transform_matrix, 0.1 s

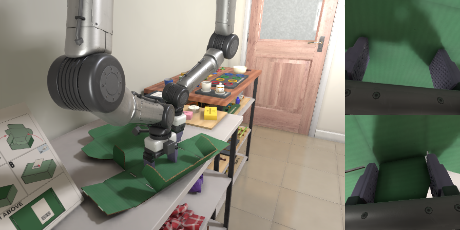R 150 -64 36, 19 -2 -98, 98 -11 19, 65. L 65 83 15, 0 0 -100, -9 -100 0, 90. Base. Camera -389 576 457, 59 -72 -37, -78 -63 -1
right matrix: 0.108 0.976 0.191 0.150 0.994 -0.106 -0.023 -0.064 -0.003 0.192 -0.981 0.036; gripper: 0.065
left matrix: 0.996 -0.088 -0.001 0.065 -0.088 -0.996 0.000 0.083 -0.001 0.000 -1.000 0.015; gripper: 0.090
base: 0.000 0.000 0.000

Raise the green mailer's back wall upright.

right matrix: 0.110 0.932 0.344 0.143 0.994 -0.101 -0.042 -0.064 -0.004 0.347 -0.938 0.040; gripper: 0.062
left matrix: 0.996 -0.090 0.001 0.066 -0.090 -0.996 -0.001 0.084 0.001 0.000 -1.000 0.008
